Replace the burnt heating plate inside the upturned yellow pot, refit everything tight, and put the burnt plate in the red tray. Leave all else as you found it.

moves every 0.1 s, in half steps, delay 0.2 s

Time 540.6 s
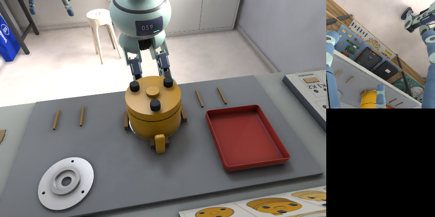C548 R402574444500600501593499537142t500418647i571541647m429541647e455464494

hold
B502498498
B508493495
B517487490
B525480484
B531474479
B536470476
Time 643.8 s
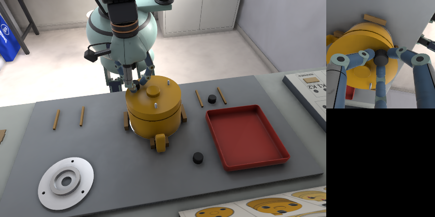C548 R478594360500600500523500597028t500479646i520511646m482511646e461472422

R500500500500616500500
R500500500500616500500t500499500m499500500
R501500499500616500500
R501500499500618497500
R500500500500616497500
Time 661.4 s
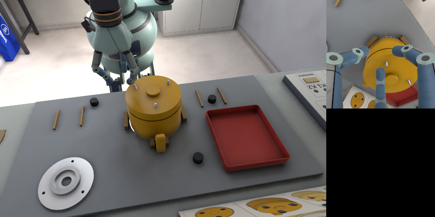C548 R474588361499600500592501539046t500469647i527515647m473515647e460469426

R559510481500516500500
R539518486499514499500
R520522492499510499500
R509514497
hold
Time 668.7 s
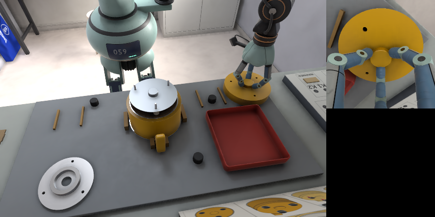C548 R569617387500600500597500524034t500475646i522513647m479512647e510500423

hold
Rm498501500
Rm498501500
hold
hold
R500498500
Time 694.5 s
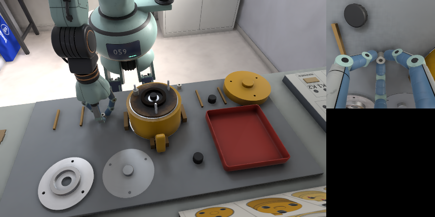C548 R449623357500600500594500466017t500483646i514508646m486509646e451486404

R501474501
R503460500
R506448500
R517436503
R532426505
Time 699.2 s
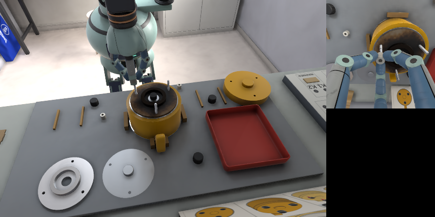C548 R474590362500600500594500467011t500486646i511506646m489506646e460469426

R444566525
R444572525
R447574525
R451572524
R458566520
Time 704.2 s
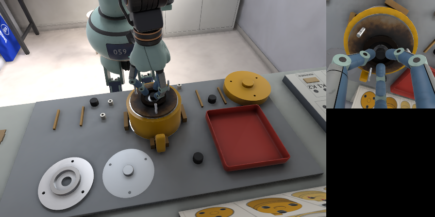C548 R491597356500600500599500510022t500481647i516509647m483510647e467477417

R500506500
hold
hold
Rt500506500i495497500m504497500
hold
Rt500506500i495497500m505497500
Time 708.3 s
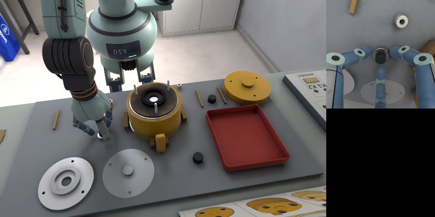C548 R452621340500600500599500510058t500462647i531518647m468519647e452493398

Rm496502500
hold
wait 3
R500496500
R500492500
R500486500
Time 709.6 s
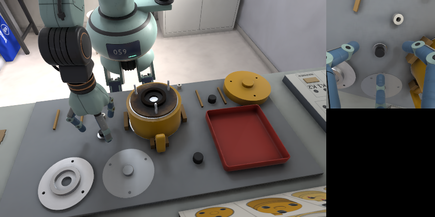C548 R454613341500600500599500513082t500451647i542525647m458524647e453488403

R557424523500484500500
R566422526500482500500
R571426529501482499500
R577430530501482499500
R584446531501482499500
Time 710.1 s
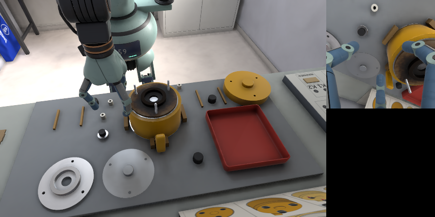C548 R472591348500600499595500530082t500451647i542525647m458524647e459476416

R588474536501484499500
R574506529501484499500
R547540519500482500500
R521554508500484500500
R507546502501488499500
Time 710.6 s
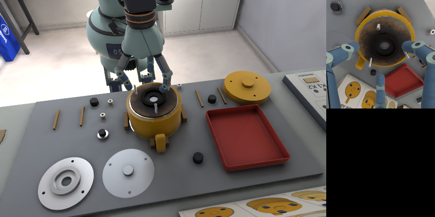C548 R490590355500600499590501544082t500451647i542525647m458524647e466474421

R503528500501492499500
hold
R500502500
hold
hold
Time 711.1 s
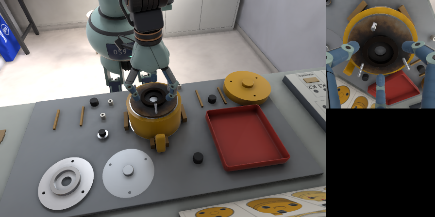C548 R491596356500600500587500550082t500451647i542525647m458524647e467477418

R500502500
R500506500
R500508500
R500510500
R500510500
R500510500
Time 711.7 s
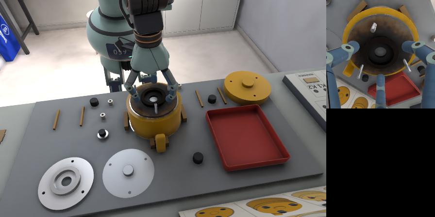C548 R491598356500600500587500550082t500451647i542525647m458524647e467477417

R500510500
R500508500
R500506500
R500506500
hold
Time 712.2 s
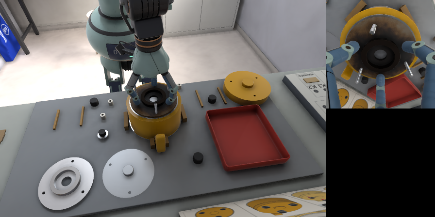C548 R491600356500600500587500550082t500451647i542525647m458524647e468478416

R500502500
R500500500
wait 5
Rt500505500i496497500m504498500
hold
Rt500505500i496497500m504498500
Rt500505500i496498500m504498500
Rt500505500i496498500m504497500
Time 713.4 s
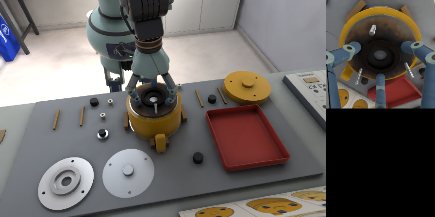C548 R491601356500600500587500550074t500456647i539522647m461523647e468478415

Rt500505500i496498500m504497500
Rt500500499i496497500m504497500
Rt500501500i499500500m501500500
Rt500507498i493496498m508496498
Rt500514497i485492496m515492496
Rt500518495i479488493m521488493
hold
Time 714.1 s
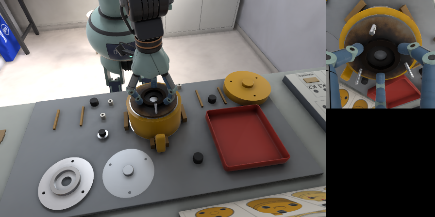C548 R491601356500600500587500550064t500460646i535520646m465520646e468478415

R500498500i481488494
R500492500
R500484500
R500478500
R500472500
R500462500
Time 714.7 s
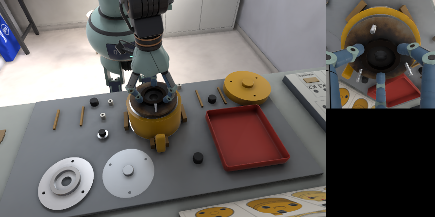C548 R491597356500600500587500550064t500460646i535520646m465520646e467477417

R500454500
R500450500m519487494
R513452496
R537464490
R564480481
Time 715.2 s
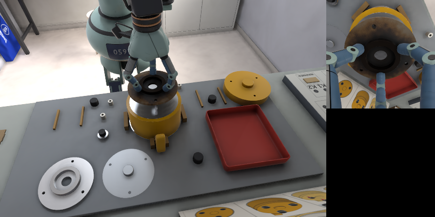C548 R493585355500600500587500550064t500460646i535520646m465520646e466473422

R584500476
R594518472
R593526471
R592530472
R592534472
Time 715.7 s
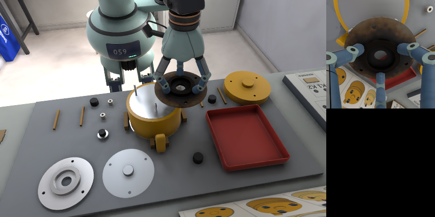C548 R514587349499600500587500550064t500460646i535520646m465520646e477482415

R590538473
R592542472
R589544472
R583546475
R573546478
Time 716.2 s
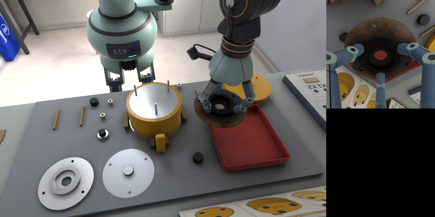C548 R539598342499600501587500550064t500460646i535520646m465520646e492501406

R560544482
R543540487
R524534491
R509522495
R503510497
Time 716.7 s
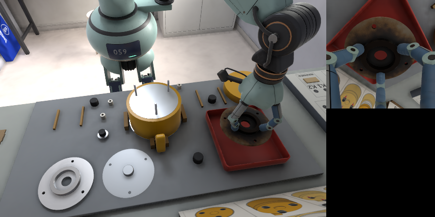C548 R554611338499600500587500550064t500460646i535520646m465520646e502520402

hold
hold
hold
R499502501
R497506500
R499508499
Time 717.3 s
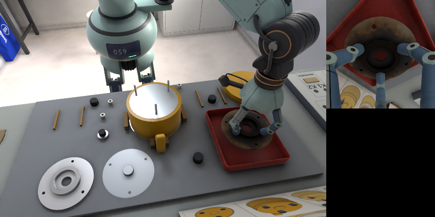C548 R554612337500600500587500550064t500460646i535520646m465520646e502521401

R499508499
R499510501t500516496i480489494m518486494
R499510501
R500510500
R500510500
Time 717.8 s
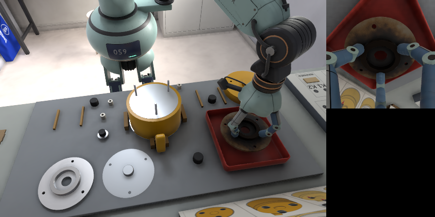C548 R554615337500600500587500550064t500460646i534520646m465520646e502522401

R500510500
R500510500
R500510500i482488494m520488493
R499508499
R499508499
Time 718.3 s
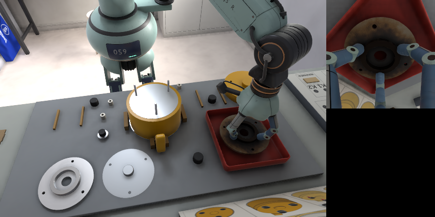C548 R554618337500600500587500550064t500460646i534520646m465519646e503524401

R500508500
R500508500
hold
R499502501
R499502501
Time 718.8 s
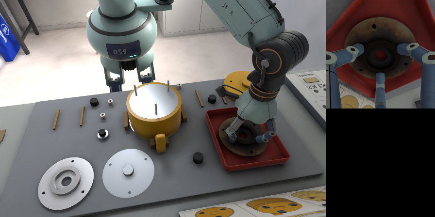C548 R554621337500600500587500550064t500460646i534520646m465520646e503526400

R500504500
R500504500
R500498500
hold
hold
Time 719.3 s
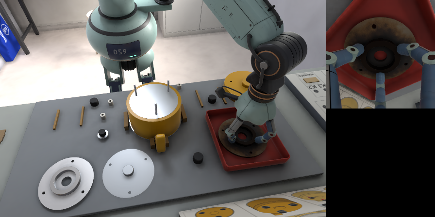C548 R554621337500600500587500550064t500460646i535520646m465520646e503526400

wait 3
R500500500t500514497i484489495m516489495
Rt500506499i493495499m507495499
Rt500499500i501500500m499500500
Rt500497500i502502500m498501500
Rt500496500i504502500m496502500
Rt500493500i507504500m494504500
Ri507504500
hold
Rt500499500i503502500m499501500
hold
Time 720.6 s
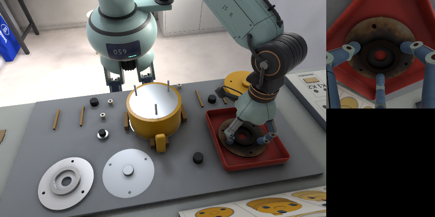C548 R554621337500600500587500550082t500451646i543524646m458524646e503526400

hold
R500496500
R501492501
R501484501i499500500
R500476500i499499500
R496464498500504500500
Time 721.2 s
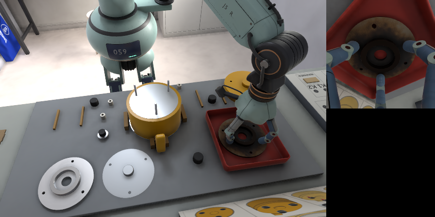C548 R554619337500600500587500550083t500451646i544525646m458524646e503525400

R490454498500510500500
R473446495500516500500
R455440487500520500500i499500500
R434442482500524500500
R420452479501524501500
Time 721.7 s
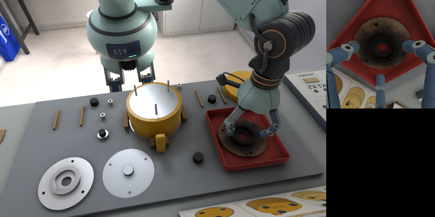C548 R548606336500600499592500540082t500451646i543525646m458524646e498515402

R410462477501524501500
R406472475500522500500
R405478474500522500500
R405484474501522501500
R402490474501524501500
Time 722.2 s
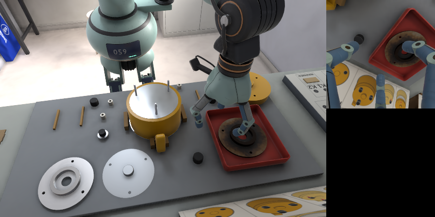C548 R526597330500600499598500520082t500451646i543525646m458524646e485502401

R403494473500524500500
R402496474500522500500
R402500474500522500500
R402504474500524500500
R403508473501522501500
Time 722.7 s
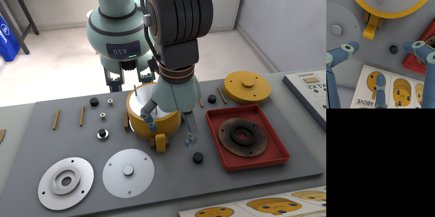C548 R497595321501600500600499496082t500451646i543525646m458524646e472499398

R403512473500522503500
R405514474499524501500
R405516474500524500500
R402520474500522500500
R405526474499522501500
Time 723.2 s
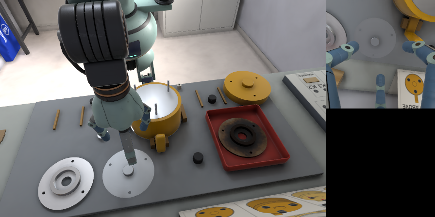C548 R473598314500600500597500476082t500451646i543525646m458524646e460502393

R408532474499524501500
R410538474500524500500
R416544477500522500500
R431548482499522501500
R452546487499522501500
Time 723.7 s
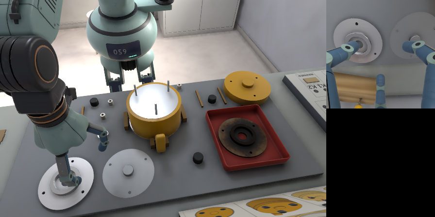C548 R445608306501600500588500453082t500451646i543525646m458524646e448513387

R472540491499520501500
R487534495500516500500
R494522500500510500500
hold
R500500500
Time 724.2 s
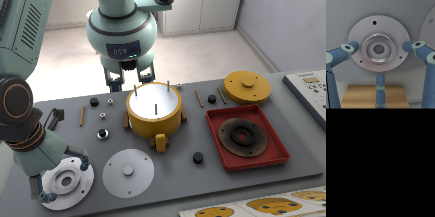C548 R437618304500600500580500440082t500451646i543525646m458524646e444521384

hold
hold
R500504500
R497508500500502500500
R497510500
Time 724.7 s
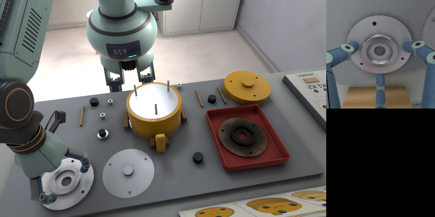C548 R437618304500600500580500440082t500451646i543525646m458524646e444521384

R499510501
R500510500
R500510500
R500508500
R500508500
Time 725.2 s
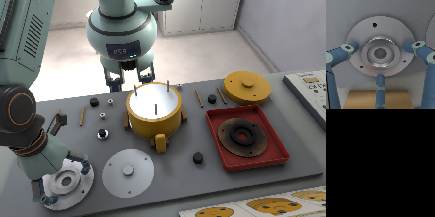C548 R437621304500600500579500439082t500451646i543525646m458524646e444523384

R500506500
R501504499
R500504500
R500504500
R500504500
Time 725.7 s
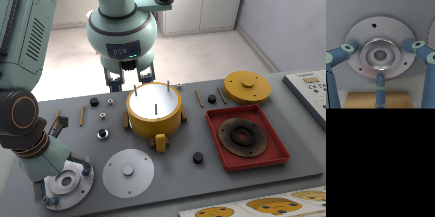C548 R437622304500600500579500439082t500451646i543525646m458524646e444524383

hold
R500500500
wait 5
Rt500505500i496497500m504498500
hold
Rt500505500i496497500m504498500
Rt500505500i496498500m504498500
Rt500505500i496498500m504498500
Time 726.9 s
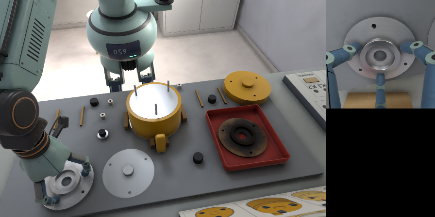C548 R437622304500600500579500439073t500456647i539522646m461522647e444524383

Rt500501500i496498500m504498500
Rt500499500i496498500m504497500
Ri499500500m499500500
Rt500507499i494497499m507496499
Rt500514497i486492497m514492496
Rt500518496i480489494m521488494
R500494500i481489494
R500486500
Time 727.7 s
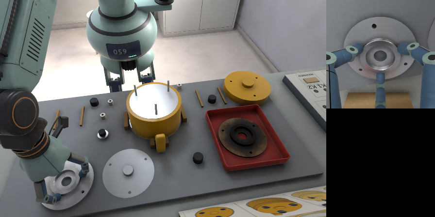C548 R437622304500600500579500439065t500459646i535520646m465520646e444524383

R501472501499492501500
R505460506500482500500
R516446515500474500500
R526438525500470500500
R540434537500468500500
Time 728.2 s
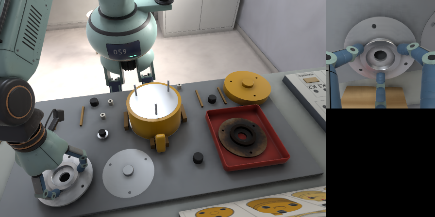C548 R439614306500600500586500449064t500460646i535520646m466520646e445516386

R551436548501466501500
R559442554501466501500
R563446559501466499500
R566452562501466499500
R567458563501468501500
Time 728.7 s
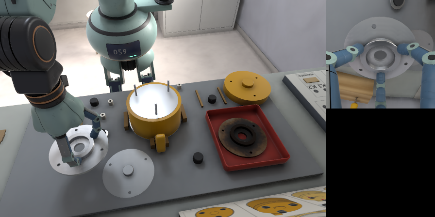C548 R454597321500600499598500482064t500460646i535520646m466520646e452495397

R567464563501468501500
R570466563501466499500
R570470566501466499500
R571476568503466500500
R571482568503466500500
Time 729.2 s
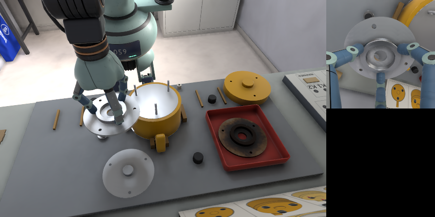C548 R471588337500600499599500510064t500460646i535520646m466520646e459480411

R569486562501468499500
R559494554500468500500
R548504546501468501500
R534512531501472499500
R519516518501478499500
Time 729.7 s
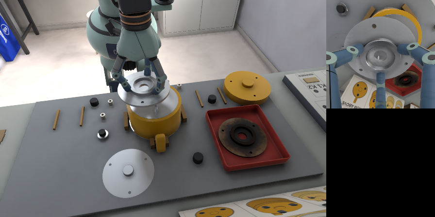C548 R489586354499600499590501543064t500460646i535520646m466520646e465473421

R507512507501486499500
hold
R500500500
hold
hold
R500498500500502500500i481488494m518487494
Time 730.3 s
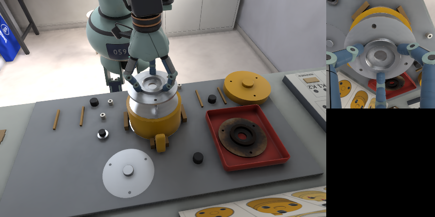C548 R491589356500600500586500551064t500460646i535520646m466520646e466474421

R500500500501504501500
R500504500501504501500
R500506500
R500508500
R500508500
